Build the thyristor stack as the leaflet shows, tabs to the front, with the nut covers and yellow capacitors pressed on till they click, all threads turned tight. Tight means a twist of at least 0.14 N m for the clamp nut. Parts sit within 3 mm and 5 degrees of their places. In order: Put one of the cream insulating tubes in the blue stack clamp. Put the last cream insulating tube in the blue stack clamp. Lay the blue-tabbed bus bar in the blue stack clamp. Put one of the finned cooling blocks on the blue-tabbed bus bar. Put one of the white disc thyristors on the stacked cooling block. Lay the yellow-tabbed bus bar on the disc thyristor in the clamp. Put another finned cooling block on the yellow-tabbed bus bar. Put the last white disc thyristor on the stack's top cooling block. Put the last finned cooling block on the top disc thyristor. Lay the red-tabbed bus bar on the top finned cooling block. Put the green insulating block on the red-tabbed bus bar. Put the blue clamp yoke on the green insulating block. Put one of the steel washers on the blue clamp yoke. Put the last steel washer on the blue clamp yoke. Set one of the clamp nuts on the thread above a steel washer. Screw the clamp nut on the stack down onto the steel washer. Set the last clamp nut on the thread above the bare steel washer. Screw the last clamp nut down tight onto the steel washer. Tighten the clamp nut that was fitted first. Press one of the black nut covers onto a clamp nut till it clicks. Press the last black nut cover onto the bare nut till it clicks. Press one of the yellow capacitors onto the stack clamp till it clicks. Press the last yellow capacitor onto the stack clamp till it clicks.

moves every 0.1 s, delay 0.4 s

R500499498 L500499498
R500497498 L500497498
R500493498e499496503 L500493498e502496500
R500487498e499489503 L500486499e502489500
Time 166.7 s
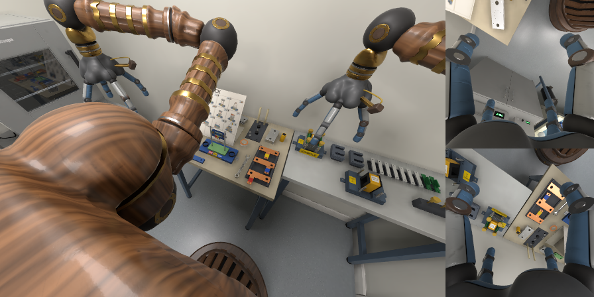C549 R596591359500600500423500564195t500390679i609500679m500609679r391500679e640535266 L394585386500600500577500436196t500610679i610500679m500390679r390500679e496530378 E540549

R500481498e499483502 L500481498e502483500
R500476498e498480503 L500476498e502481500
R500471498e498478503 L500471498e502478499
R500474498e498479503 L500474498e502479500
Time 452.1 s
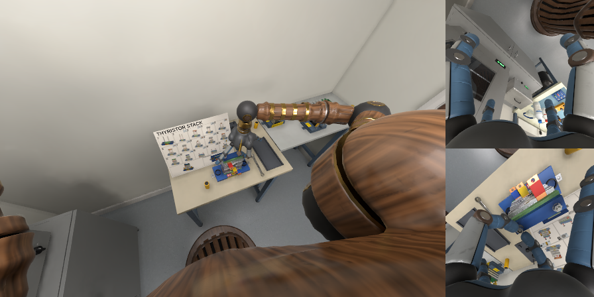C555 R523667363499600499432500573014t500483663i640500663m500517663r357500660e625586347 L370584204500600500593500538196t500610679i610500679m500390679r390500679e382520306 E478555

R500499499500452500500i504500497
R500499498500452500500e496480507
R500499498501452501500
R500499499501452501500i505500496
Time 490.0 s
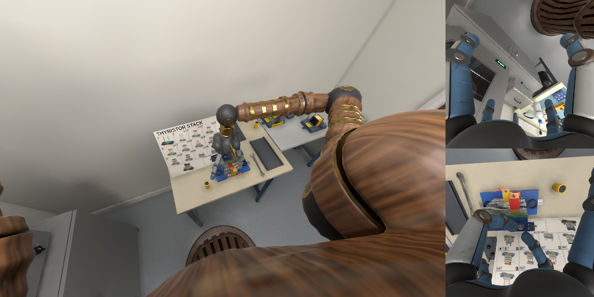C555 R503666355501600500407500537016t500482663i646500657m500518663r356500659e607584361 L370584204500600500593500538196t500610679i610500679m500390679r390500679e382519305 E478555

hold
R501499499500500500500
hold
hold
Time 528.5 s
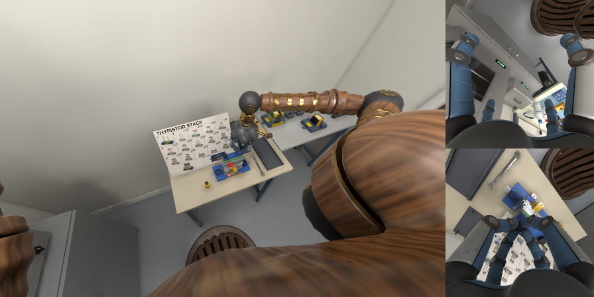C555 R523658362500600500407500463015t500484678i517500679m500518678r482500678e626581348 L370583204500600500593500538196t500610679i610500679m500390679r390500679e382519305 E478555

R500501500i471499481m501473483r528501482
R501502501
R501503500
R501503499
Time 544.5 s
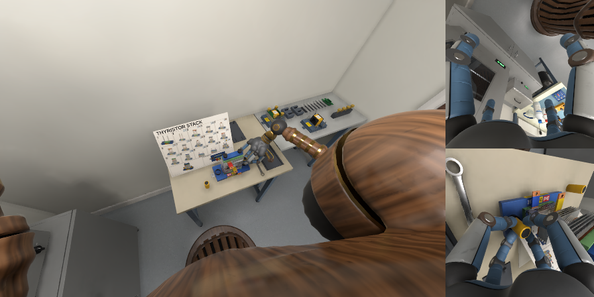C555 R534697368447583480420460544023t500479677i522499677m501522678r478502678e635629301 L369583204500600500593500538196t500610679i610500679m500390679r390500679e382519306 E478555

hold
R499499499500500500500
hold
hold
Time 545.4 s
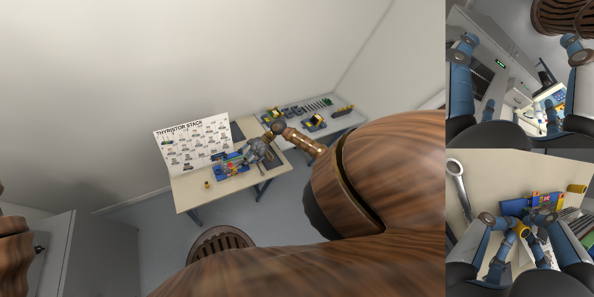C555 R534697368448583480420460544023t500478677i522499676m501522678r478502678e635629301 L369583204500600500593500538196t500610679i610500679m500390679r390500679e382519306 E478555

Rt500521488i472501483m500469481r530498480
Rt500506497i491500496m500490495r510500495
Rt500499500i501500500m500501500r499500500
Rt500499500r499500500
Rt500499499i501500499m500501499r498500499
Rt500498499i501500499m500501499r498500499
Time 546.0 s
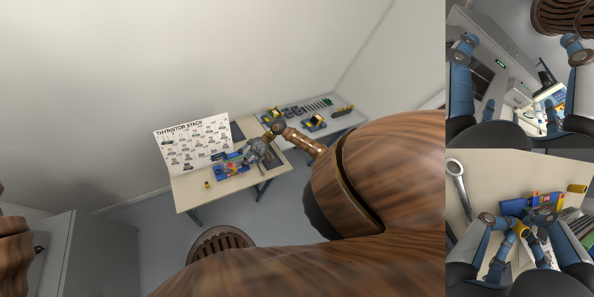C555 R534697368448583480419461544025t500478678i523499677m501522678r478502678e635628301 L369583204500600500593500538196t500610679i610500679m500390679r390500679e382519306 E478555

Rt500494500i505500500m500507500r493499500
Rt500492501i508501501m499508500r493499501
Rt500495501m499506500r494498501
Rt500498501i502501502
Rm500500501
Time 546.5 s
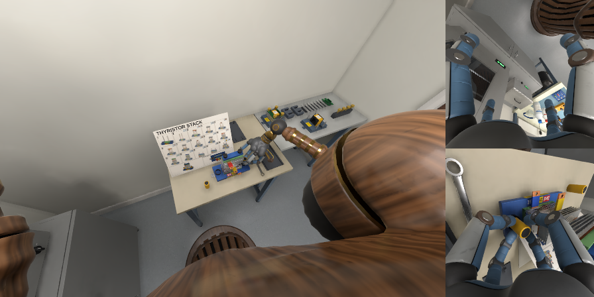C555 R534697368448583480419461544033t500474677i526499677m501526678r474502678e635629301 L369583204500600500593500538196t500610679i610500679m500390679r390500679e382519306 E478555

hold
hold
hold
R508485502499500502500t500497500i503500499m500503499r497500500
R516469506500499501500
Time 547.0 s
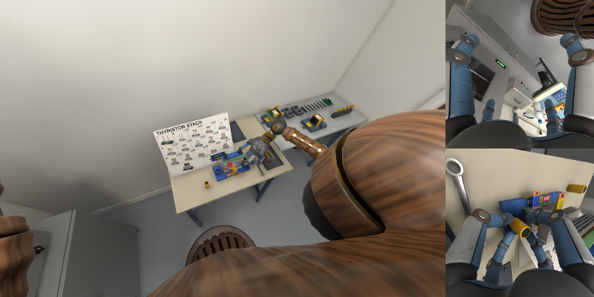C555 R534697368448583480420461544044t500468679i532500679m500532679r468500679e635629301 L369583204500600500593500538196t500610679i610500679m500390679r390500679e382519306 E478555

R522458508504495497500t500498500m500502500r498500500
R522452507508490492500
R515447505509487490500e515457525
R505446501509487490500e511456529
R489449494508487490500e504460534
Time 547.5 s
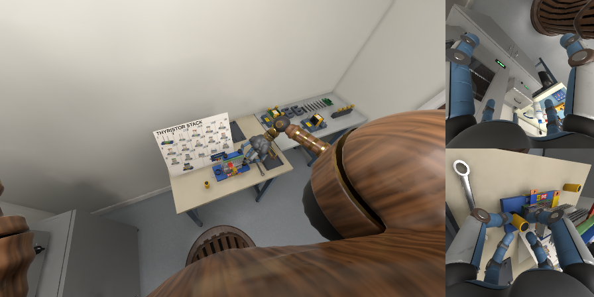C555 R539688370448583479419460543048t500466679i534500678m500534678r466500679e639623301 L370583204500600500593500538196t500610679i610500679m500390679r390500679e382519306 E478555

R474455486507486490500
R461465481507486489500
R453475478507486489500
R450483477505486490500
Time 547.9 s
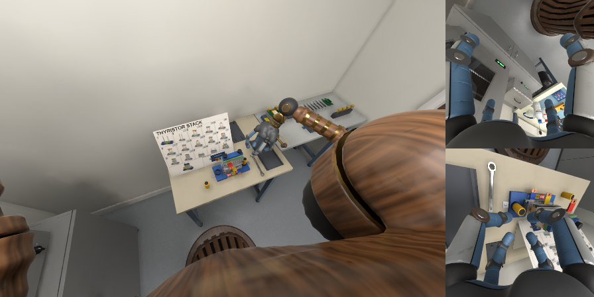C555 R544666371464592484408468522049t500466679i534500678m500534679r466500679e644605313 L369583204500600500593500538196t500610679i610500679m500390679r390500679e382520306 E478555

R450489477504486490500e453480562
R452493477504487490500e445481560
R453495478504488490500e441485555
R455497478503488491500e434488549
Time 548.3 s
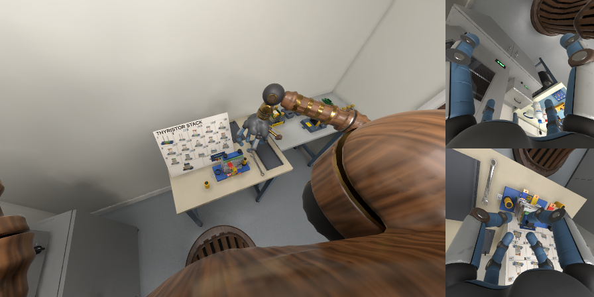C555 R528653364483598489401483499049t500466679i534500678m500534679r466500679e633594336 L369583204500600500593500538196t500610679i610500679m500390679r390500679e382519306 E478555

R456498478502488491500e430490543
R456500479502488490500e426491538
R456501480501488490500e423490532
R457502480501488490500
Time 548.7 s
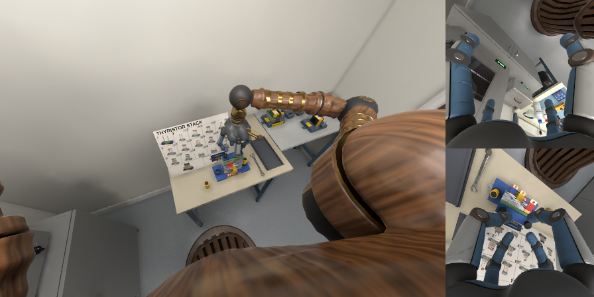C555 R508650354500600493402499480049t500466679i534500678m500534679r466500679e608586360 L370583204500600500593500538196t500610679i610500679m500390679r390500679e382519305 E478555

R457503480501488490500
R456505478500488490500
R455508477500488490500
R455511476499488489500e418500496
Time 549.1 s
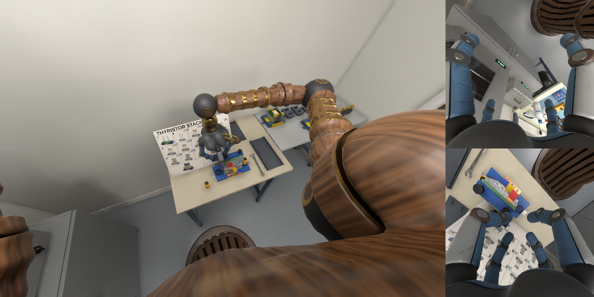C555 R490650346517598497408515462049t500466679i534500678m500534679r466500679e574581374 L370583204500600500593500538196t500610679i610500679m500390679r390500679e382519305 E478555

R457516476498488488500e418494490
R460523477498488488500e422490485
R468531479498488489500e429495480
R483542483497488488500e440493479
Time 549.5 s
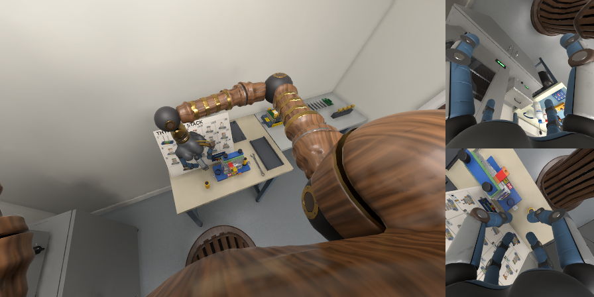C555 R471653337533594501421529447049t500466679i534500678m500534679r466500679e538581375 L370583204500600500593500538196t500610679i610500679m500390679r390500679e383519305 E478555

R501548489496488488500e453497480
R516547497496488489500e473511485
R523541501496490490500e489523490
R521529502497493493500e496520494
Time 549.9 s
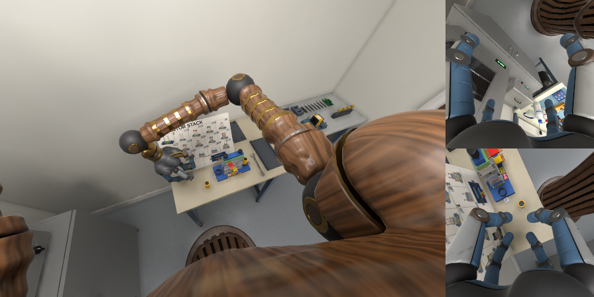C555 R456665327551586506439541432049t500466679i534500678m500534679r466500679e507578367 L370583204500600500593500538196t500610679i610500679m500390679r390500679e383519305 E478555

R514516502499496496500e497511496
R507506500500498498500
hold
hold
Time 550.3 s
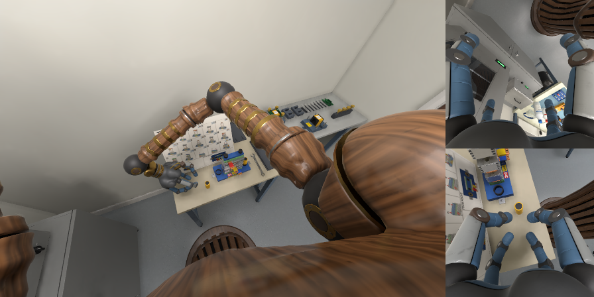C555 R462684327565576510459546421049t500466679i534500678m500534679r466500679e500585362 L370583204500600500593500538196t500610679i610500679m500390679r390500679e383519306 E478555

hold
hold
hold
R502500500
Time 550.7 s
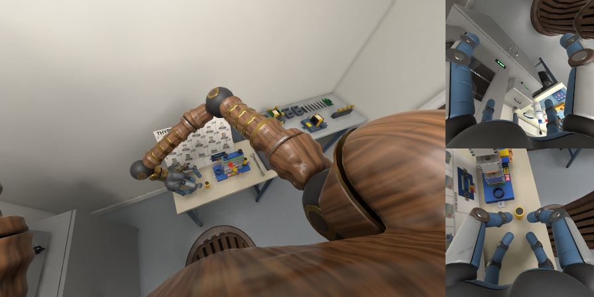C555 R464687327566574512462547420049t500466679i534500678m500534679r466500679e499586362 L370583204500600500593500538196t500610679i610500679m500390679r390500679e383519305 E478555

hold
hold
hold
R512511501
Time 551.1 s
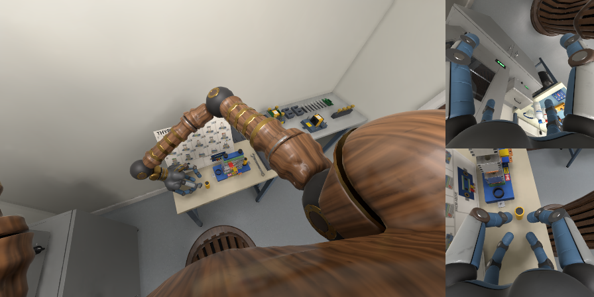C555 R464687327566574512462547420049t500466679i534500678m500534679r466500679e499586362 L370583204500600500593500538196t500610679i610500679m500390679r390500679e383519305 E478555

R523523503
R527527504
R524524504e514510504
R517517503
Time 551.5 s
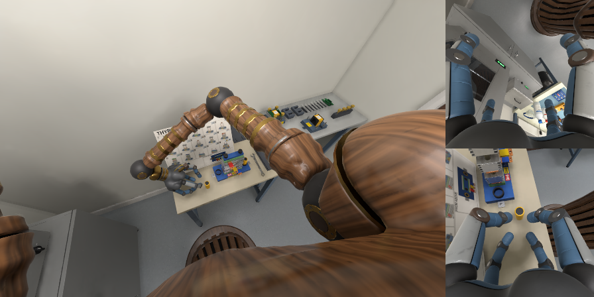C555 R466689327566574512462547420049t500466679i534500678m500534679r466500679e501587362 L370583204500600500593500538196t500610679i610500679m500390679r390500679e383519306 E478555

R510510501
R505505500
hold
hold
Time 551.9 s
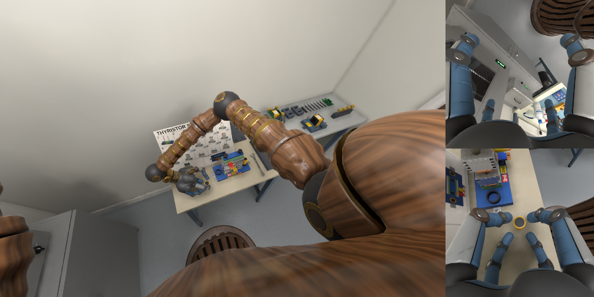C555 R475699329566574511462546420049t500466679i534500678m500534679r466500679e506592364 L370583204500600500593500538196t500610679i610500679m500390679r390500679e383519305 E478555

hold
Rt500505500i496500500m500495500r504500500
hold
Rt500505500m500495500r504500500
Rt500505500i496500500m500495500r505500500
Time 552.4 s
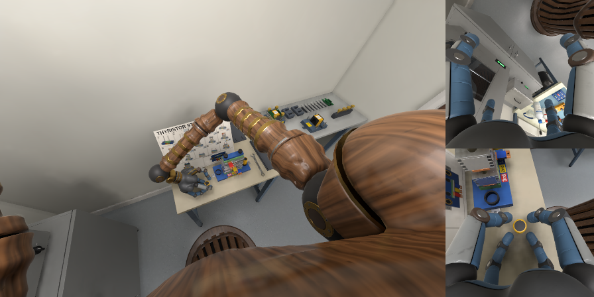C555 R477701329566574512462547420049t500466679i534500678m500534679r466500679e507593364 L370583204500600500593500538196t500610679i610500679m500390679r390500679e383519305 E478555

Rt500505500i496500500m500495500
Rt500505500m500494500r505500500
Rt500505500i496500500m500494500r505500500
Rt500500499i496500500m500499499r505500500
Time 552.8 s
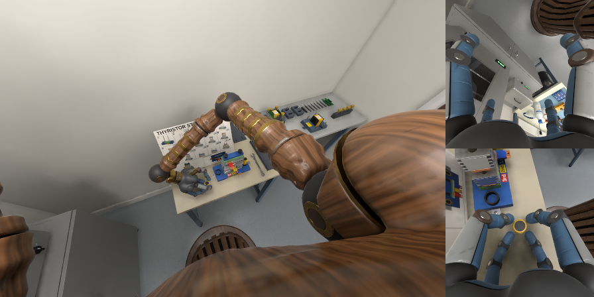C555 R477701329566574512462547420038t500471679i531500678m500529679r470500679e507593364 L370583204500600500593500538196t500610679i610500679m500390679r390500679e383519305 E478555

Rt500500499i501500500m500500499r505500500
Rt500504498i497500498m500494497r503500498
Rt500509497i492500496m500488495r508500495
Rt500510496i488500495m499485494r510500494
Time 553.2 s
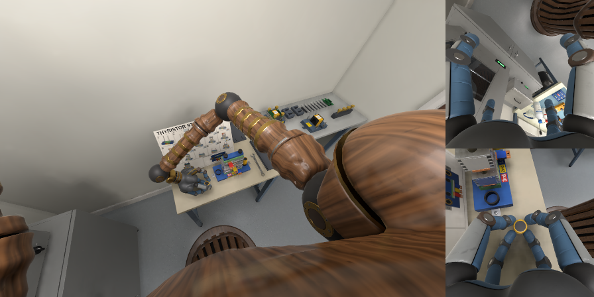C555 R476701329566574512462546420030t500475680i527500679m500525680r475500679e507593364 L370583204500600500593500538196t500610679i610500679m500390679r390500679e383519305 E478555

R503493500500499501500
R504481503500498502500
R510475511499496503500m500486493r510501495
R519477523498494504500t500509496i490498495e528474517
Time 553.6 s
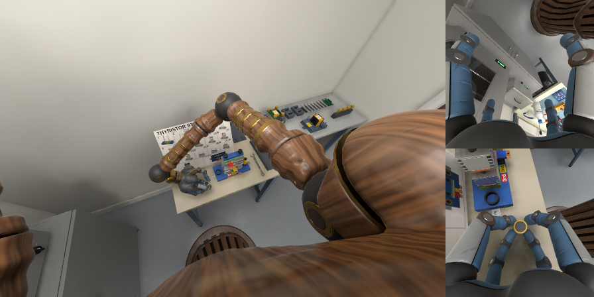C555 R477701329566574512462546420027t500477679i526500678m501524679r478500678e507593364 L370583204500600500593500538196t500610679i610500679m500390679r390500679e383519305 E478555

R526483532497493505500t500510495i488498494m501484492r512501494e538472519
R528489536497493505500t500511495i486498493m500482491r513501493e541475517
R526497532498493505500m500482490r514501493
R521504524499494504500
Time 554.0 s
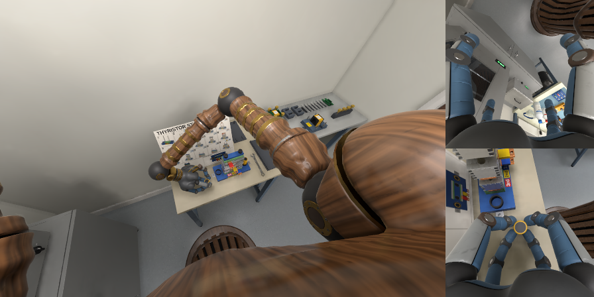C555 R479693333563577514464544418026t500477679i525501678m500523679r478500678e515584369 L370583204500600500593500538196t500610679i610500679m500390679r390500679e383519306 E478555

R514506514500496502500
R506503505
hold
hold
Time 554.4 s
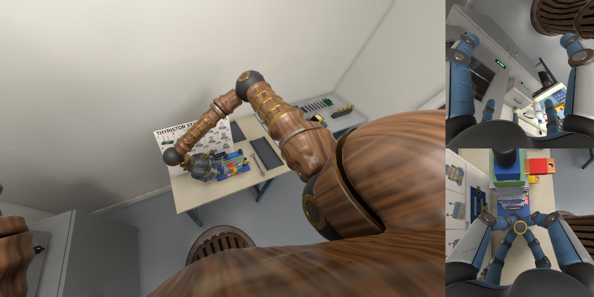C555 R489690347555582517470538413026t500478679i525500678m500523679r478500678e531576375 L370583204500600500593500538196t500610679i610500679m500390679r390500679e382519305 E478555

hold
R502500499
hold
R502500499
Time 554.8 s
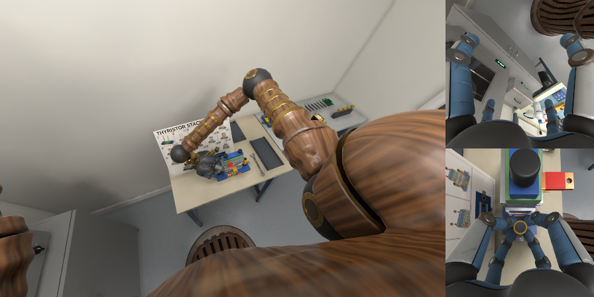C555 R492692350554582519472538412026t500477679i525500678m500523679r478500678e532576375 L370583204500600500593500538196t500610679i610500679m500390679r390500679e383519305 E478555

Rr513502493
R501500499
hold
hold
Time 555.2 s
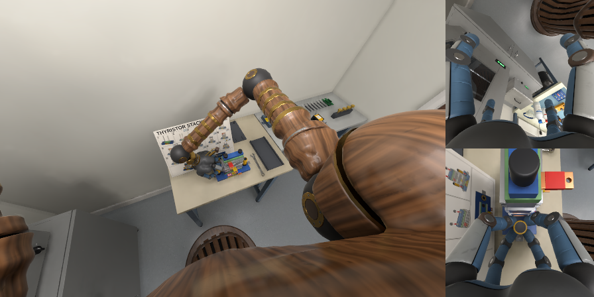C555 R492692350554582519472538412026t500477679i525500678m500523679r478500678e532577375 L370583204500600500593500538196t500610679i610500679m500390679r390500679e382519305 E478555

hold
R502500500
R502501500500501499500
R501503500
R501504499
R501504500
R501504500
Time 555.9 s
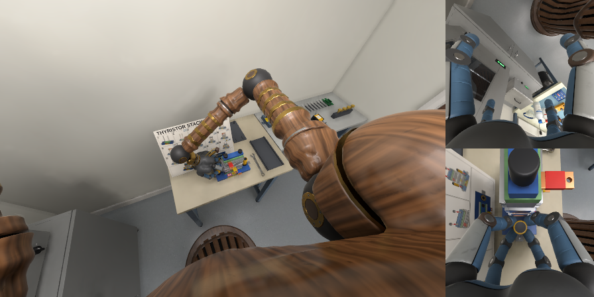C555 R492692350554582518472538412026t500477679i525500678m500523679r478500678e532577375 L370583204500600500593500538196t500610679i610500679m500390679r390500679e382519305 E478555

R502505499
R502505499
Ri486497493m500482490r513503493
hold
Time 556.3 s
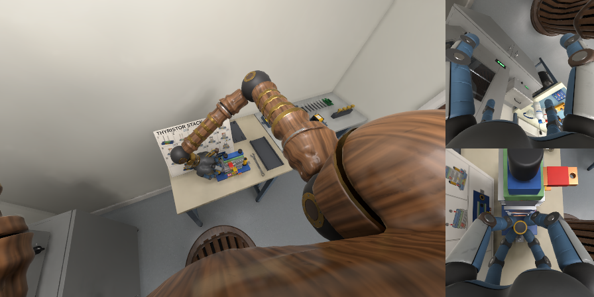C555 R492694350555582518472538412026t500477679i525500678m501523679r478500678e531579375 L370583204500600500593500538196t500610679i610500679m500390679r390500679e383519305 E478555

hold
hold
hold
R501499499
